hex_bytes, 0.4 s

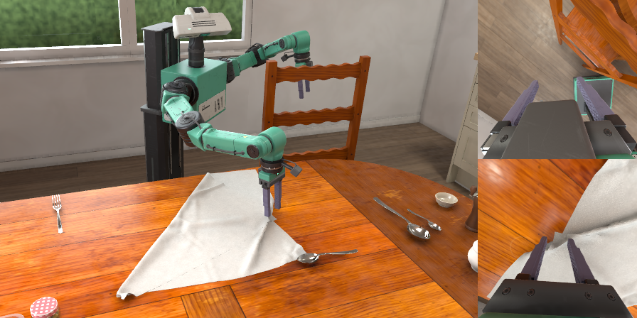R 133 770 1213, 8 100 -1, -64 5 -77, 42. L 310 635 1946, 17 99 -3, -41 5 -91, 80. Camera 1552, 2 45 90, 100 -4 0

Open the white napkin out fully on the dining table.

8357CF805829842475787800800800800800800000
